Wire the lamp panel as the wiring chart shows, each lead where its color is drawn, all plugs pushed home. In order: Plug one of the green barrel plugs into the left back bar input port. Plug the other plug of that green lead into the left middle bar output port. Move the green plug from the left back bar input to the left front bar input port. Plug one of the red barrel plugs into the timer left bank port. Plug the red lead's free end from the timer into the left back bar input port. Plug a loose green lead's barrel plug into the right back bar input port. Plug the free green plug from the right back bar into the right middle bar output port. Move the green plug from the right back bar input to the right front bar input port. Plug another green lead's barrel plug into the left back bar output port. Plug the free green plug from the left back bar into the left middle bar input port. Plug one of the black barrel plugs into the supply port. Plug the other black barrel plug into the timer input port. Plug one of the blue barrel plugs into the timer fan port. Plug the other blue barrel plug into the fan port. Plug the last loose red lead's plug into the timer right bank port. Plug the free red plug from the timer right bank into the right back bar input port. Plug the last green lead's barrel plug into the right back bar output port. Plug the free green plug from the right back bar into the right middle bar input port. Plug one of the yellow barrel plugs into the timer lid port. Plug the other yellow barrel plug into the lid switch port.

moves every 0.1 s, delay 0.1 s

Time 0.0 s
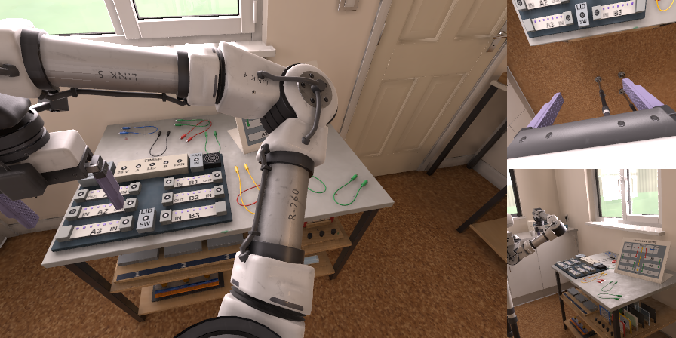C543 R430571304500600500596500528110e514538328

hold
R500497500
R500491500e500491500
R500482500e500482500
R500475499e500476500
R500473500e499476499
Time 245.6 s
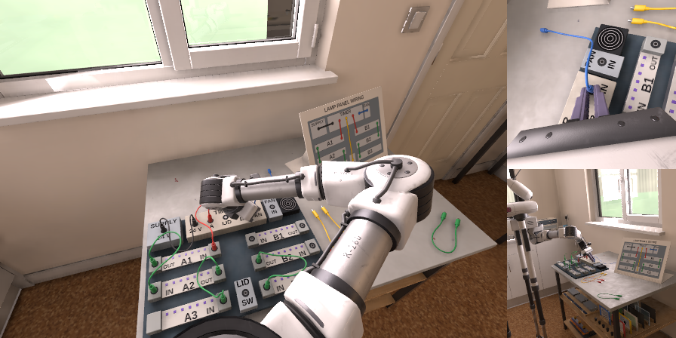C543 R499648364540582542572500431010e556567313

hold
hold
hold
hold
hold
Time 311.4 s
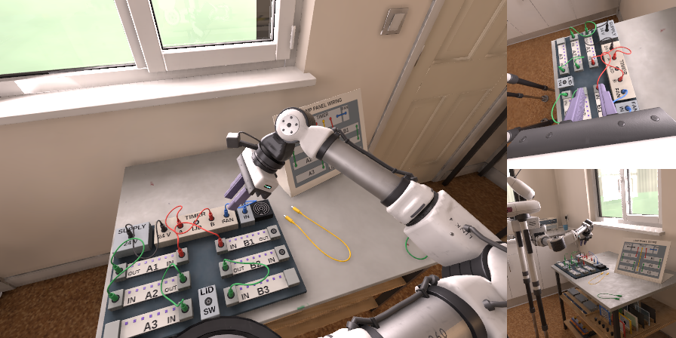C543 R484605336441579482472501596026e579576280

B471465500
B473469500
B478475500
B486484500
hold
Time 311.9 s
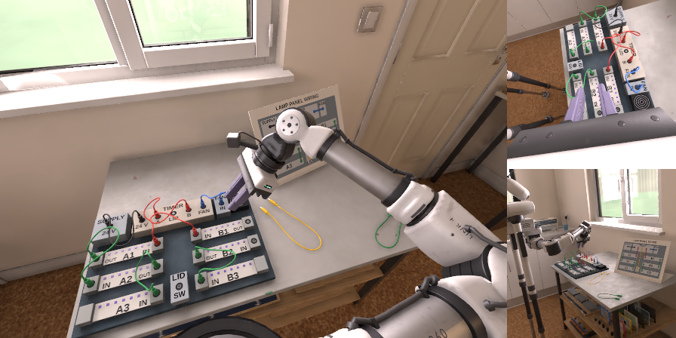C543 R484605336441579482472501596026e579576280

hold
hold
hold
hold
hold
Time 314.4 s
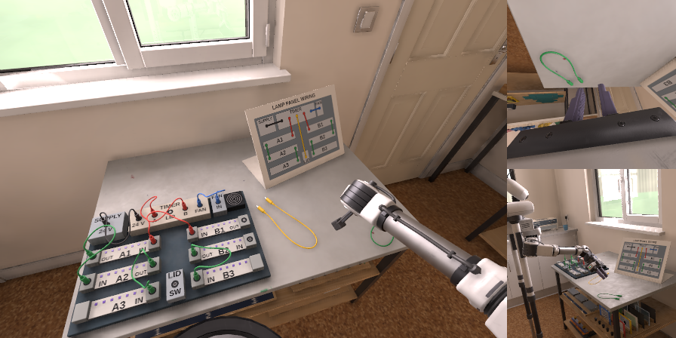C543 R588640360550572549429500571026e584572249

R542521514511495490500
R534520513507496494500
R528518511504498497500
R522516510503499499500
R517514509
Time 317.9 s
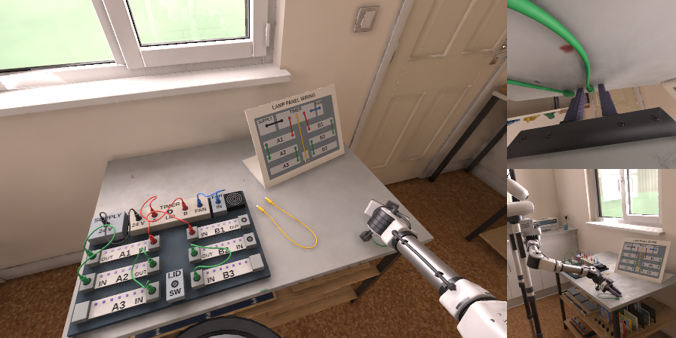C543 R614660372552560561424500565026e583590252

hold
hold
hold
hold
R500499500
R500497500499501501500
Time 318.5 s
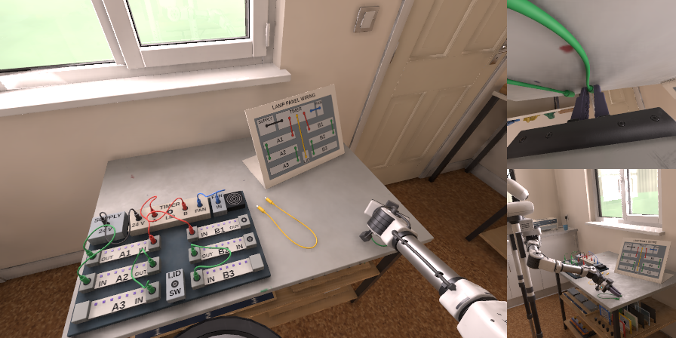C543 R614660372552560561424500565010e583590252

R500493500499502502500
R499489500497503503500
R499486499495505504500
R500482498494507506500
R499480497492509508500
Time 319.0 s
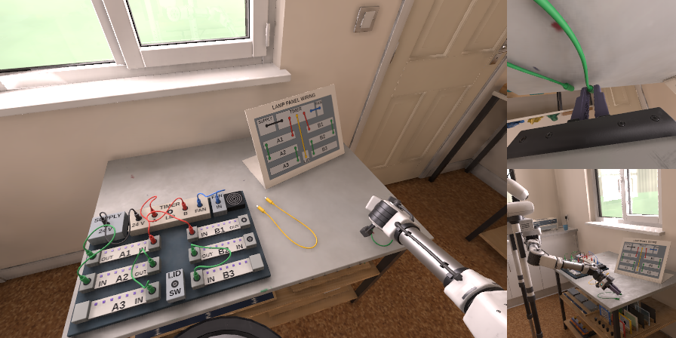C543 R614656371553564556427500568010e584584254

R499476496490511510500
R498472497489513513500
R497469496488515515500
R496467496488517518500
R494466496488519521500
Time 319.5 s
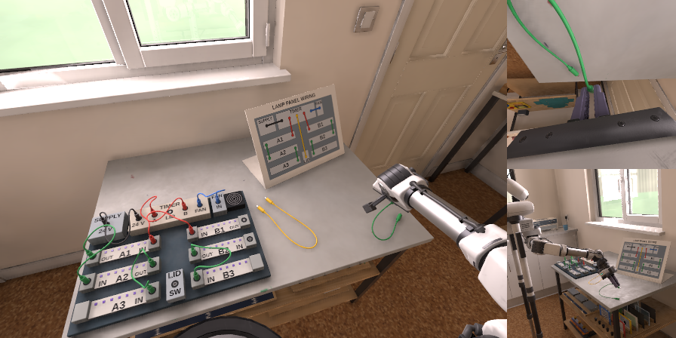C543 R613643370548581534442500582010e583569263

R493466496489520523500
R492465496490520524500
R492465496491520524500
R491465498493520525500
R491464499495520525500
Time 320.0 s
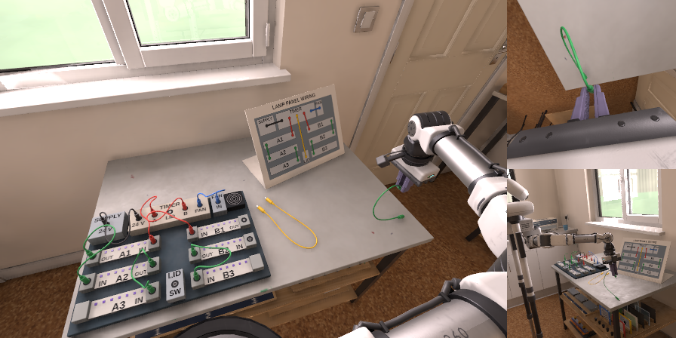C543 R609625368517598505474499596010e579563276

R491463499497520525500
R491464500499520525500e488495525
R489466502501521524500
R486468504502522521500
R482471504503523518500
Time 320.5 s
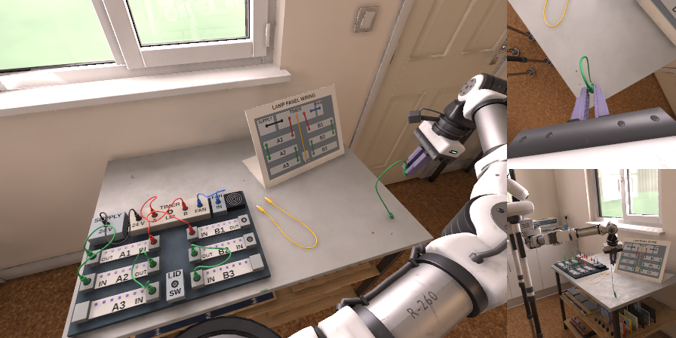C543 R604606368473596503510500600010e573562289

R479475506504524516500
R475478507505526513500e516502463
R472482508506527511500e517501454
R468485508506528508500
R464489509505529505500
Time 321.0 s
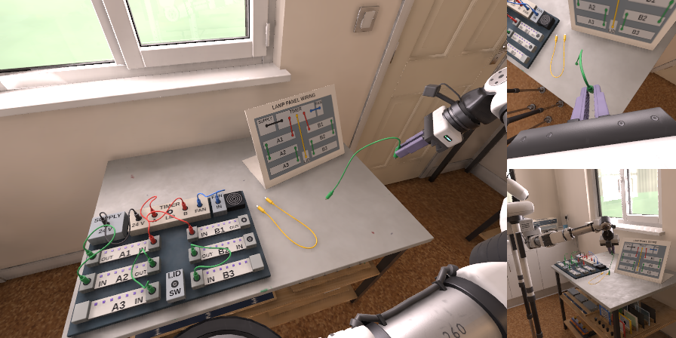C543 R593593371456586526552500586010e578562276

R460494510503531503500e507491457
R458499509502532502500e502481462
R459504508501531501500
R461510507501531500500
R465517507500530500500e493473491
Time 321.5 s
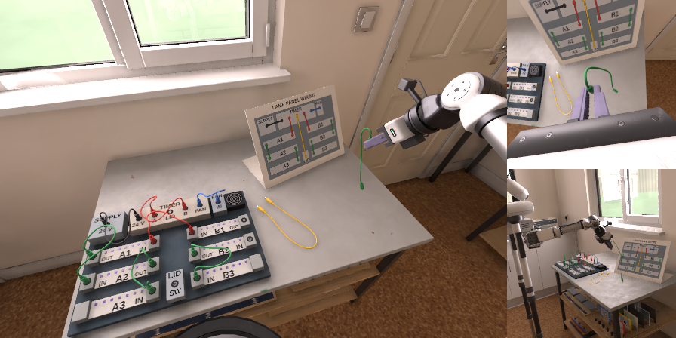C543 R575591375470582549586501551010e581555256

R469521505500528500500e495483498
R474522504500525500500e498495506
R478521504500523500500e501504509
R483521503501520500500e500504513
R485523501500517500500
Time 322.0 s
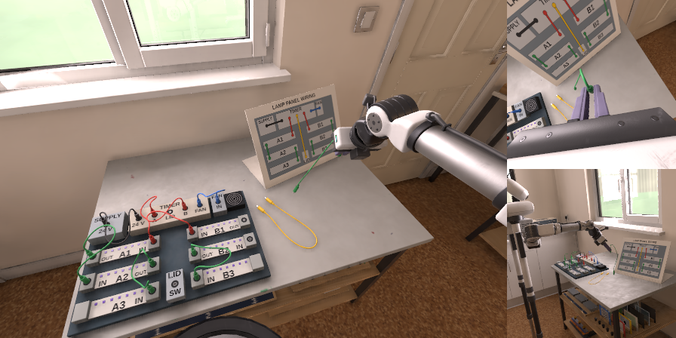C543 R558601378500582557600500500010e579549256

R484526498500513501500
R480527495500510501500
R474528492500507500500
R467527490500505500500e499504514
R459525487e498503516
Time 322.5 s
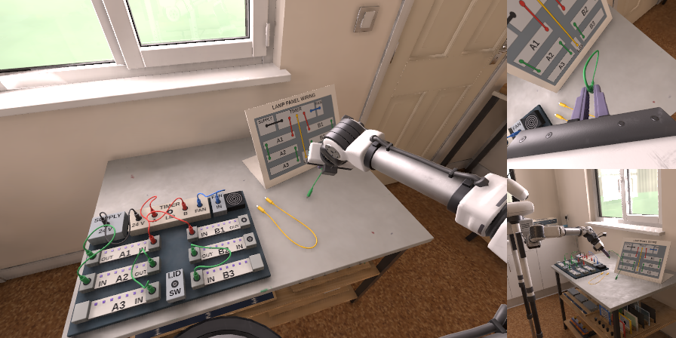C543 R548614377512582556598500478010e579550263

R455522485e498505517
R453522484e497508521
R453522484499500500500e496511526
R452522484e495513530
R452522484e493515533
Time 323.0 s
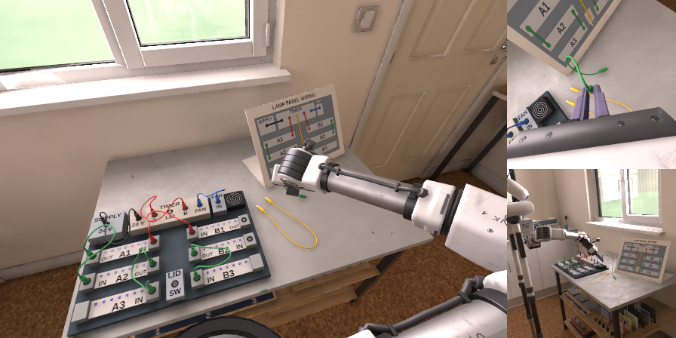C543 R526626369514582556597500476010e578553273

R453523483e489515536
R454522484e487517538
R456520485e485519538
R460518487e484518536
R468515489e484516530
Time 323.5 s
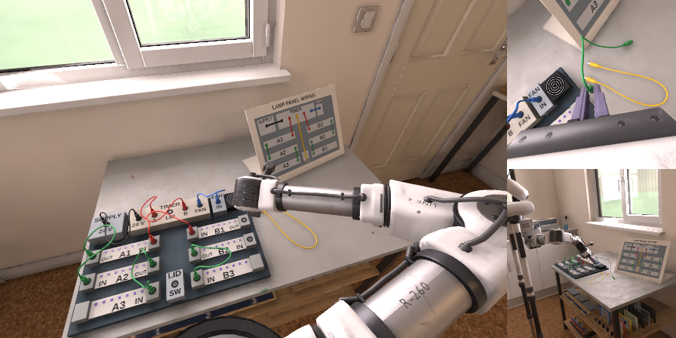C543 R502637361514582555597500476010e572562291

R476511492e487511523
R483507494
R490505497
hold
R499500500
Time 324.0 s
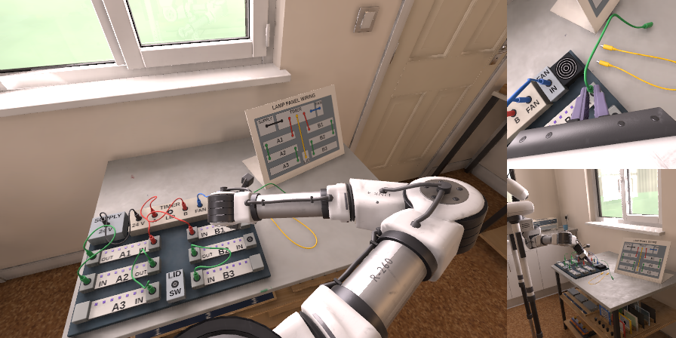C543 R490643357514582555597500476010e566568302

hold
hold
hold
R501504499
R501507499
